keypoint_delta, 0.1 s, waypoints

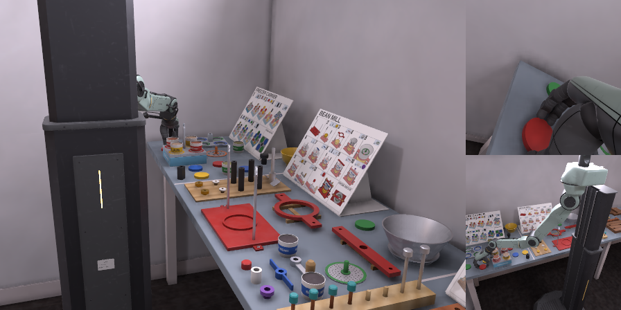R -297 581 2030, 0 100 0, -2 0 100, 53, tips 20 19 148, 31 91 150, 8 91 150, -13 50 72. Base. Camera 600, 1 29 96, 100 -2 0

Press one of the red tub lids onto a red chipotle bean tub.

R500502499501500496501500505t500498500i500502500m500502500r500500500 B500500500
